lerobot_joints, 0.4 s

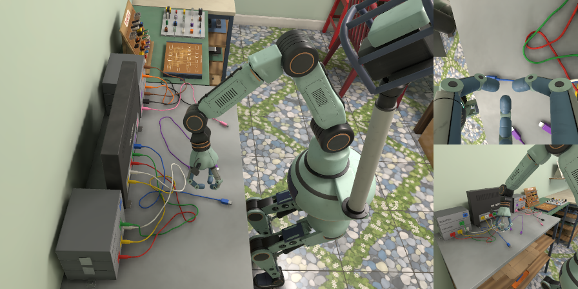R joints -9 17 108 25 57 39, 382 154 81, -21 35 -91, 65 -65 -40, 22, tips 0 -19 132, 16 10 132, -17 9 133. Torso joints 171. Base. Camera 481 931 1123, -9 -68 -73, -100 4 9
{"j1.pos": -8.5, "j2.pos": 17.0, "j3.pos": 107.5, "j4.pos": 24.5, "j5.pos": 56.9, "j6.pos": 39.0, "grip.pos": 16, "thumb_x.pos": 0.0, "thumb_y.pos": -19.0, "thumb_z.pos": 132.4, "index_x.pos": 16.4, "index_y.pos": 9.8, "index_z.pos": 132.4, "middle_x.pos": -16.7, "middle_y.pos": 9.3, "middle_z.pos": 132.7, "t1.pos": 170.9, "forward.pos": 0.0, "left.pos": 0.0, "turn_left.pos": 0.0}

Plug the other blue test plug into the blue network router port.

{"j1.pos": -9.2, "j2.pos": 23.7, "j3.pos": 101.4, "j4.pos": 18.4, "j5.pos": 66.5, "j6.pos": 29.6, "grip.pos": 16, "thumb_x.pos": 0.0, "thumb_y.pos": -18.2, "thumb_z.pos": 132.8, "index_x.pos": 17.0, "index_y.pos": 10.4, "index_z.pos": 132.4, "middle_x.pos": -17.3, "middle_y.pos": 9.4, "middle_z.pos": 132.8, "t1.pos": 170.8, "forward.pos": 0.2, "left.pos": 0.1, "turn_left.pos": 0.0}
